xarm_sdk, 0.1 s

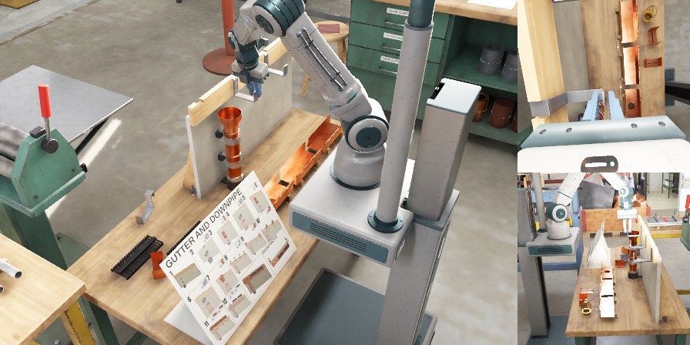R 495 -144 355, 1 -26 -97, -100 0 -1, 17. Base. Camera -312 1072 1211, 43 -64 -64, -85 -53 -4
arm.set_servo_cartesian([495.3, -143.8, 354.7, -179.3, -15.1, -90.4])
arm.set_gripper_position(128)
base.move(0.0, 0.0, 0.0)

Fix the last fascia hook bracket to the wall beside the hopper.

arm.set_servo_cartesian([494.5, -134.7, 386.6, -179.2, -15.1, -90.4])
